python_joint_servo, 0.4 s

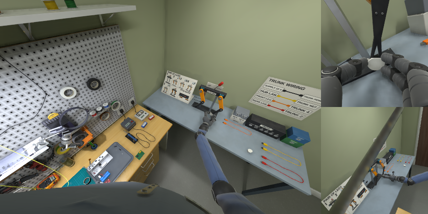R joints 19 6 -25 61 35 -5 139, 1011 -259 52, 94 -29 -15, -33 -80 -50, 26, tips 0 -25 176, 15 23 177, -15 24 178. Torso joints 904. Base. Camera 127 23 960, 65 22 -73, 32 -95 0
arm.servo_j([0.333, 0.105, -0.431, 1.066, 0.618, -0.093, 2.432])
arm.gripper.move(0.026)
arm.move_thumb(0.000, -0.025, 0.176)
arm.move_index(0.015, 0.023, 0.177)
arm.move_middle(-0.015, 0.024, 0.178)
torso.move(0.904)
base.move(0.000, 0.000, 0.000)

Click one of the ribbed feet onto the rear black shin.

arm.servo_j([0.360, 0.104, -0.423, 1.029, 0.602, -0.084, 2.441])
arm.gripper.move(0.010)
arm.move_thumb(0.000, 0.005, 0.163)
arm.move_index(0.015, 0.000, 0.169)
arm.move_middle(-0.015, -0.003, 0.168)
